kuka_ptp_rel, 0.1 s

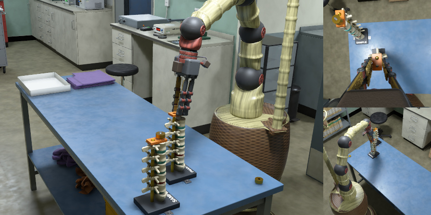R joints -41 6 23 80 -2 60 26, 514 402 268, 17 10 -98, 28 -96 -5, 31. Torso joints 110. Base. Camera 923 1625 749, -25 -90 -35, -96 26 2

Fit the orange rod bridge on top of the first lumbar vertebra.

PTP_REL {A1 0.01, A2 0.12, A3 0.13, A4 0.08, A5 -0.22, A6 -0.22, A7 0.10}
GRIP(19.0)
